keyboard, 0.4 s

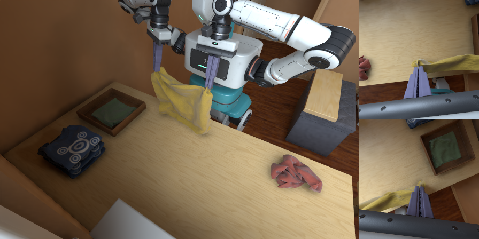R -97 400 707, -13 99 -6, -45 0 89, 2. L 111 400 586, -9 98 -15, -86 0 50, 2. Base. Camera 690, 0 71 70, 100 0 0

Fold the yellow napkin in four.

R> a26 f35 s44 k1 j4 x1 L> a27 f35 s44 k2 j1 x2
